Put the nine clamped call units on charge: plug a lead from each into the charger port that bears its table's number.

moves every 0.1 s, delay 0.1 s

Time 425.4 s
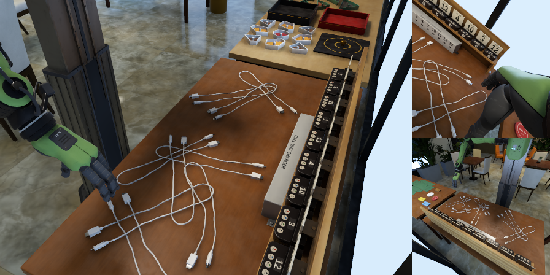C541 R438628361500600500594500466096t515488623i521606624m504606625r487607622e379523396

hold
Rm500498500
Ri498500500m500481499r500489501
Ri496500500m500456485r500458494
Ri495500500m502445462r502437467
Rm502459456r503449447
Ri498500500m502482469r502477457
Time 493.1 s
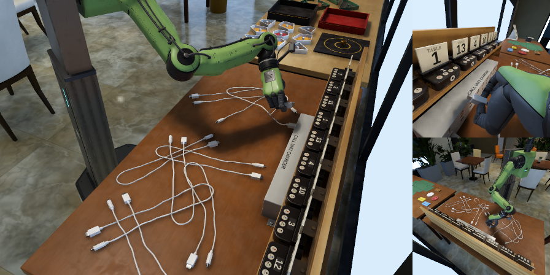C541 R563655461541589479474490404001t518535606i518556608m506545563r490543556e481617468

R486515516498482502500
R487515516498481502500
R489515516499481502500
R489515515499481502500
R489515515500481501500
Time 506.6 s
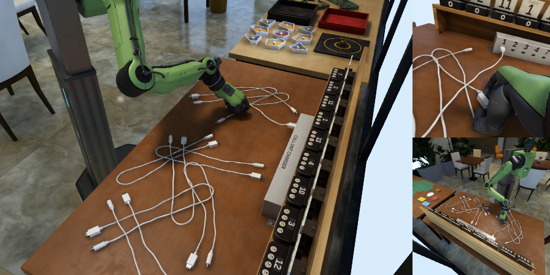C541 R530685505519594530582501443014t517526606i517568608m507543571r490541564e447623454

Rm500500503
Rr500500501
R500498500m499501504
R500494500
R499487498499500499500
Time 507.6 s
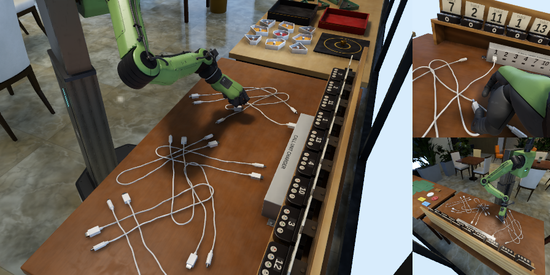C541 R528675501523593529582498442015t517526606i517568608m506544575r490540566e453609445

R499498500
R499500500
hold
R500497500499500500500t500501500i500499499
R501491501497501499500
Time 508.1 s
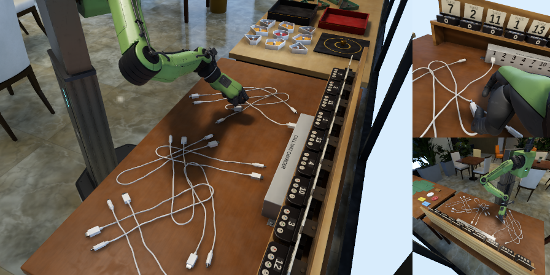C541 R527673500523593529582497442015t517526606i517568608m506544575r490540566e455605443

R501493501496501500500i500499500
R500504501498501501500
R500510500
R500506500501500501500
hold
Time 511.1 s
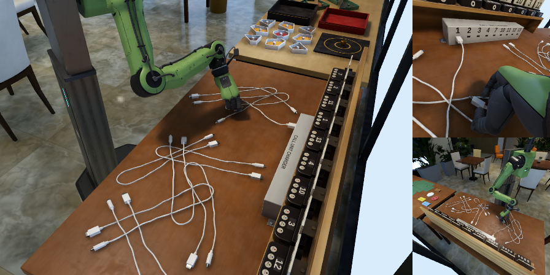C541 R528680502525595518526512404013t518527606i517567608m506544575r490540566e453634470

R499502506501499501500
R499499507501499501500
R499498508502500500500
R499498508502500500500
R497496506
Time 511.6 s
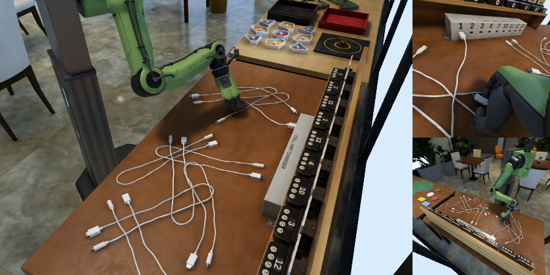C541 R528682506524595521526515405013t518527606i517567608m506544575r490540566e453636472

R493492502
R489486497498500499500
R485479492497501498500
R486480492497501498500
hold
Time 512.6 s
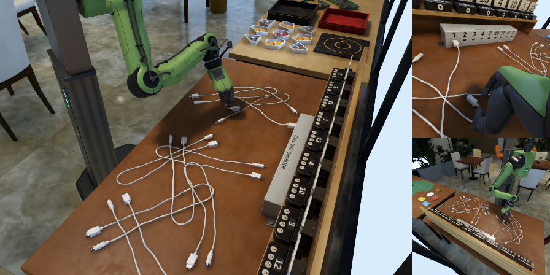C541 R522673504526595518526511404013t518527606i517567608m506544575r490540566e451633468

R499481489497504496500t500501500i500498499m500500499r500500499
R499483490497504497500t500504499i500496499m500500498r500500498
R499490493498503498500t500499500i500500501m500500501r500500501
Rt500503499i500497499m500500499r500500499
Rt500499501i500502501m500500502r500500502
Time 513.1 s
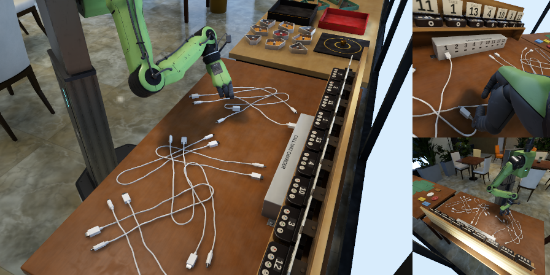C541 R521666499532594512520505402009t518530605i518563607m506543573r490540565e453629463

Rr500500501
B500500501
B499500511
B498500528
R500499501 B496500546
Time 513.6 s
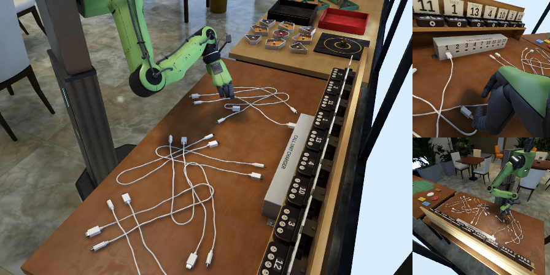C541 R522666500532594512520505402010t518529606i518565608m506543574r490540566e454629464

B495500552
B496500547
R500500500 B497500531
hold
hold
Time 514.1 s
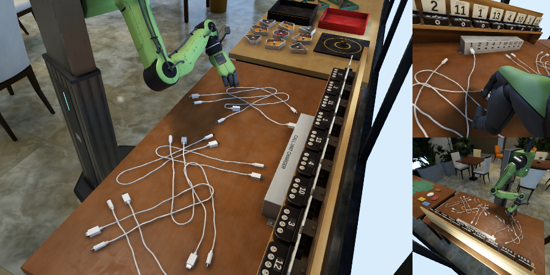C541 R525666519529594516535505407010t518529606i518565608m506543574r490540566e464629473

R499500499
hold
hold
hold
R499505491499506500500 B500500500
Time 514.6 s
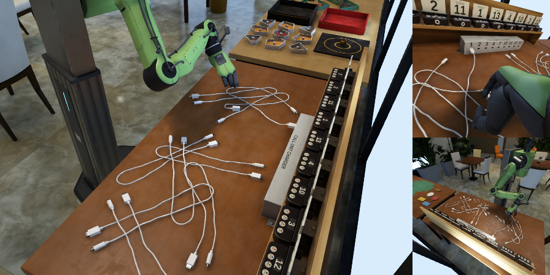C541 R525666519530594516535505406010t518529606i518565608m506543574r490540566e463629472

R499511482498512500500
R499514477497514500500
R499513477497515499500
R499513477497514499500
R499514479498513498500
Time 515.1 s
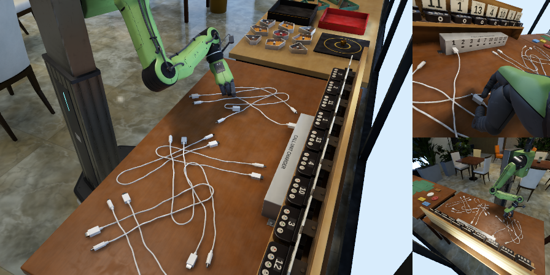C541 R524671510532594507517502401010t518529606i518565608m506543574r490540566e463629471

R499514485499511499500
R499512491499509500500
R500507496
hold
R500500500
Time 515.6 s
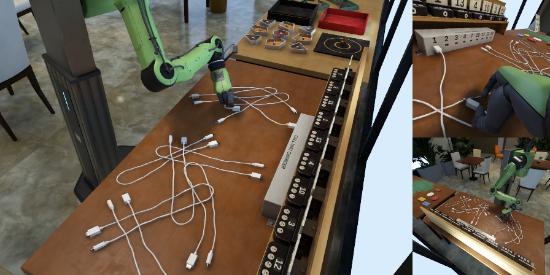C541 R524677503534594499499500400010t518529606i518565608m506543574r490540566e462630472

hold
R501501500
R505507498
R509513497501500500500
R507514498
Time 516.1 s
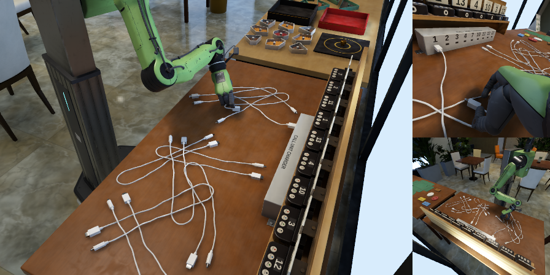C541 R525679502534594500500500400010t518529606i518565608m506543574r490540566e462630472

R503510501502500500500
R500505504
R500501506501500501500
R500499506501500501500
R501499506501500501500
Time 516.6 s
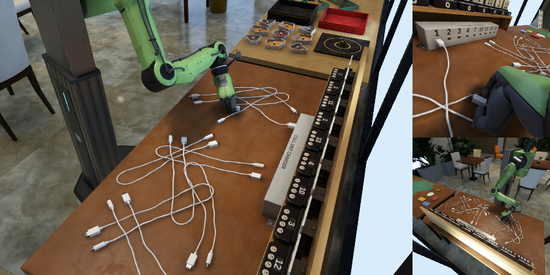C541 R527683503533594502499502400010t518529606i518565608m506543574r490540566e462631474

R501499507
R500500507501500501500
R500500506501500501500
R500500506
R500500504501500500500
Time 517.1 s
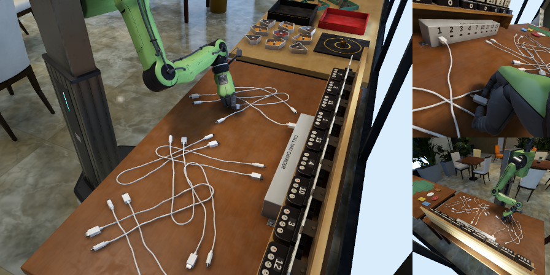C541 R527683507531595504499504400010t518529606i518565608m506543574r490540566e462633477

hold
hold
hold
R500497499
R500494497499500499500
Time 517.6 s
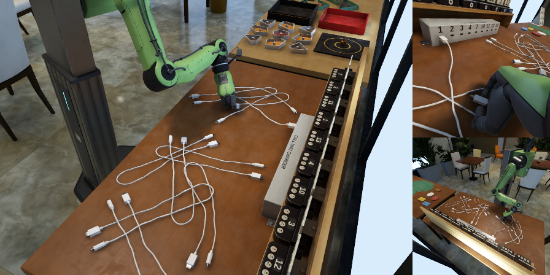C541 R527683507532595504499505400010t518529606i518565608m506543574r490540566e462633477

R498490495498500499500
R497489494497500499500
R496490495498500499500
R497494496499500499500
R498497498
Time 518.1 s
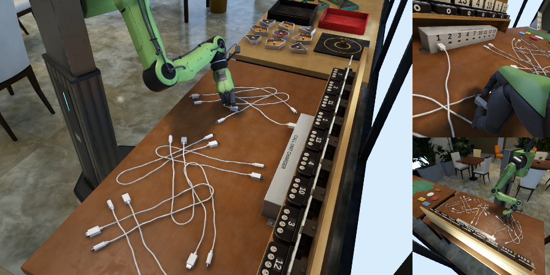C541 R526678505533594501500502400010t518529606i518565608m506543574r490540566e463631474

hold
hold
R499501495499503499500
R498502490498505499500t500503499i500497499m500500499r500500499
R497503488498506498500t500501500i499500500m501500500r500500501
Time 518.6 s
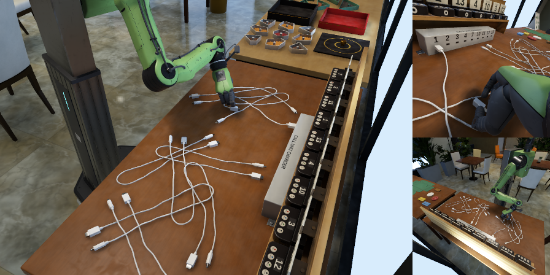C541 R526678504534594500498501400010t518529606i518565608m506543574r490540566e463631474

R497503488498505498500t500503499i500498499m500500499r500500499
R498505490499505498500t500504499i500496499m500500497r500500497
R498506492500505498500t500505498i501494498r500500497
R499507496t500498501i500500501m500500501r500500501
R499506499500502500500
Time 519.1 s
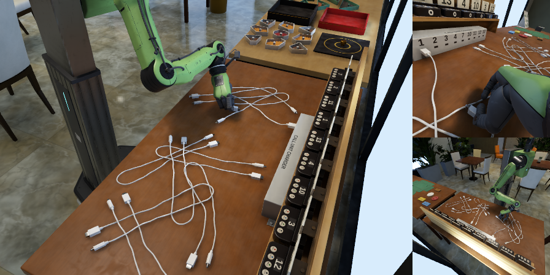C541 R524680498537593494489499401003t518534605i518561607m506543571r490540563e462630472

R500504500
R500501500500500500500r500500501
R500501500
hold
hold
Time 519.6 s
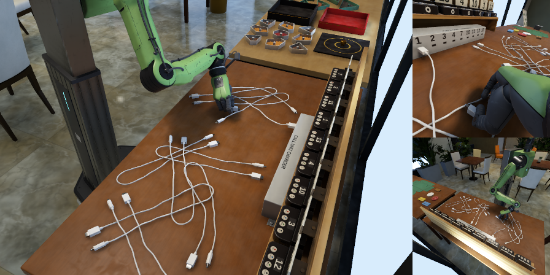C541 R524682498537593494487499401006t518532605i518563608m506543574r490540566e461630472

R501500502t499497502
R502500504501500501500
R503499506
R503500506501500501500t498497502
R502500506501500501500
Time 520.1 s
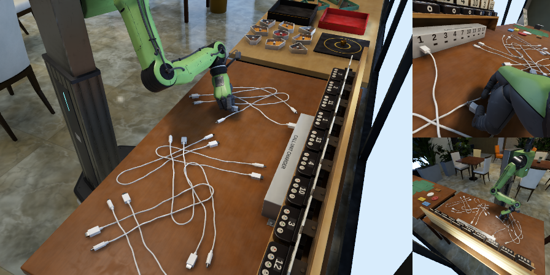C541 R525681500536593495487500401008t518530607i518563608m506543574r490540566e462631474

R501501505501500501500
R502502505501500501500
R502503505501500501500
R502504505501500501500
R501504504501500501500t500501500
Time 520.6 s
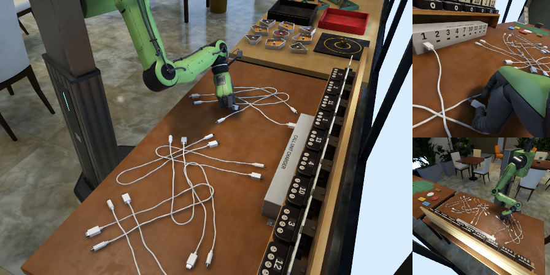C541 R526682502535594497487502401009t517529607i518563608m506543574r490540566e462633476

R501503504501500500500t501502499
R501504504501500500500
R501503503501500500500
R500502502
hold
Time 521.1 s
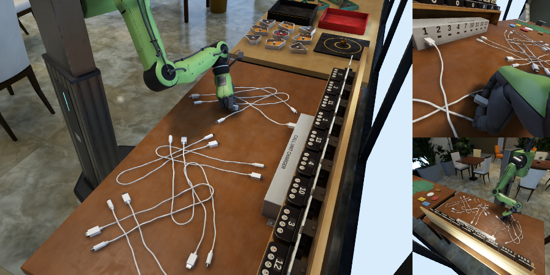C541 R526684504534594499487504401008t517530607i518563608m506543574r490540566e462634478

R500500501500500500500
hold
R500500500
Ri500499500
R499502498t500505500i500495500
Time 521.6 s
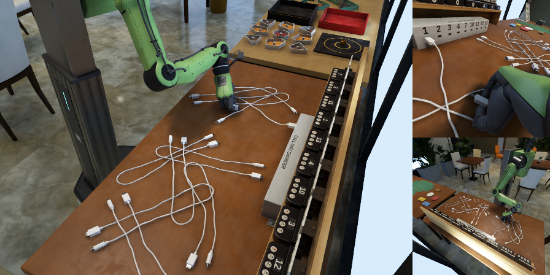C541 R526684505534594499487504401008t517530607i518563608m506543574r490540566e462634479

R497504496
R496504495i501495500
hold
Rt501501498i501496498
Rt501508494i502491494m500500497r500500497
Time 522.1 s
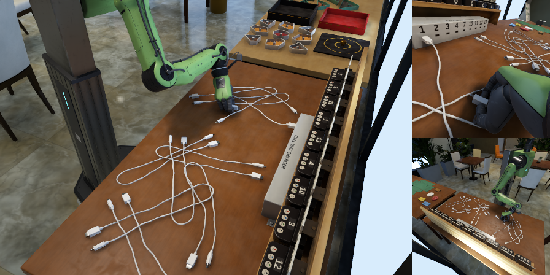C541 R525685503534594499487504401001t517534607i519558608m506543574r490540566e461634477

Rt502513491i503486490
Rt501511494i502489493m500500497r500500497
Rt501512495i502488494m500500497r500500497
Rt501511495i502489494m500500497
Rm500500497r500500497
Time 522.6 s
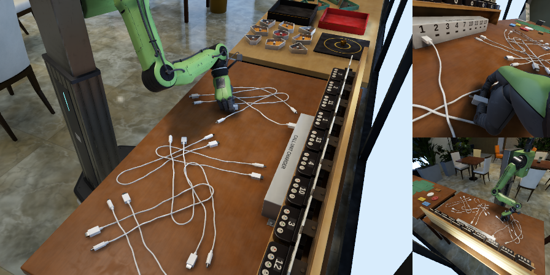C541 R525685503534594499487504401000t518535605i521556608m506543569r490540562e461634477

Rt501509496i499490495m500500497r500501497
Rt501508497i497492496m500500497
Rt501507497m500500497r500501497
Rt501506497r500501498
Rt501506497i501493496m500501498
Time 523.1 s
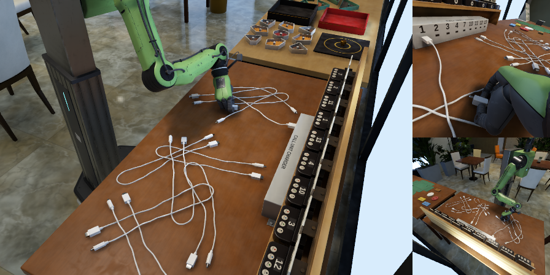C541 R525685503534594499487504401000t517535606i518557609m506543565r490541557e461634477

Rt501505498i501494497r500501499
R501495500499500499500m500501499r500501499
R502488500t501504498
R511484500499501496500i501495497
R525483499500503493500m500500501r500500501
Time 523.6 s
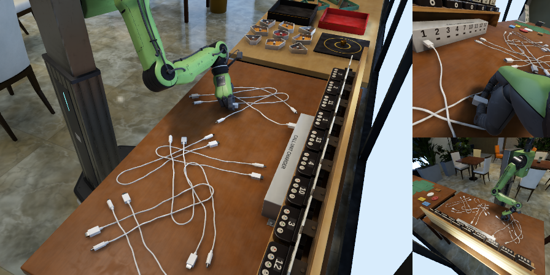C541 R526682503535594498487503401001t517534606i518556608m506545563r490543556e462633477

R537484499500507492500
R544485498500511492500t501504499
R545488498501515494500
R542492497501517496500
R536497497502517499500
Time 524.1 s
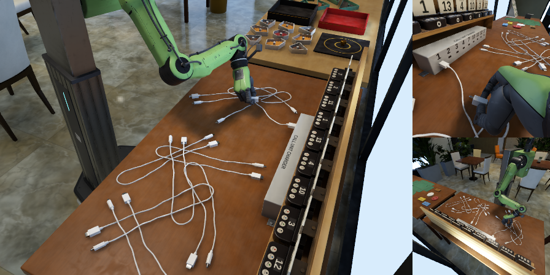C541 R545675502545589492472506404001t517534606i518556608m506545564r490543557e474631484

R530499497502517500500
R525499497502517502500
R521499497502516503500
R517498497502516503500
R514497496502516504500
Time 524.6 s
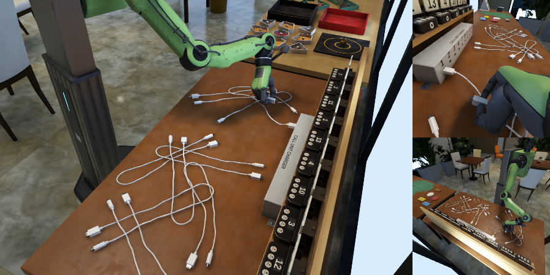C541 R561675500538591481442508419001t517534606i518556608m506545564r490543557e489627499

R511495496502515504500
R509494497502515504500
R507492497503516504500
R505489497503516504500
R501486498503515505500
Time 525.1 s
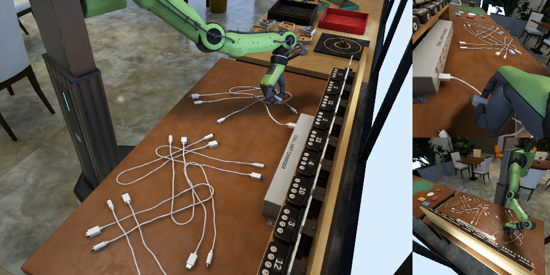C541 R566672498525594476421506440001t517534606i518556608m506545564r490543557e502616511

R496483499503515507500
R495486500503512506500
R496492500
R498498500500501501500
hold
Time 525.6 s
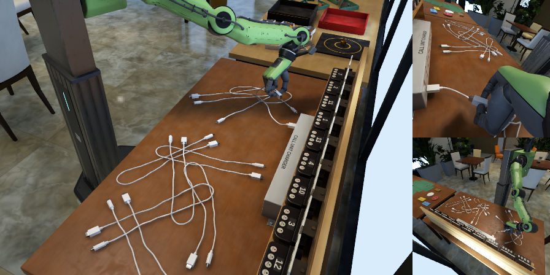C541 R564666497512596477410501456001t517534606i518556608m506545564r490543557e511604517

R500500500
B495500500
B484500501
B468500502
B454500504
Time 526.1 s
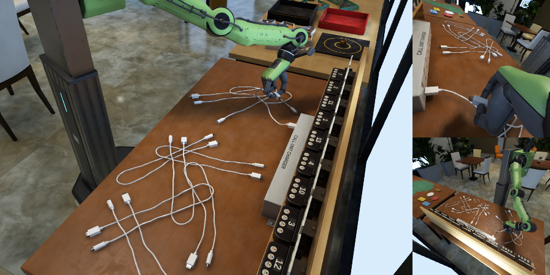C541 R563667496512596476410500455001t517534606i518556608m506545564r490543557e508604515

B445500504
B442500505
B444500505
B452500504
B464500503
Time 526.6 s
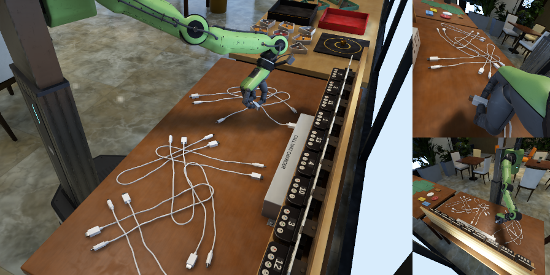C541 R540666478513596477411501454001t517534606i518556608m506545564r490543557e489604498

B480500501
hold
Rt500505498i501496498m500500501r500500501
hold
hold
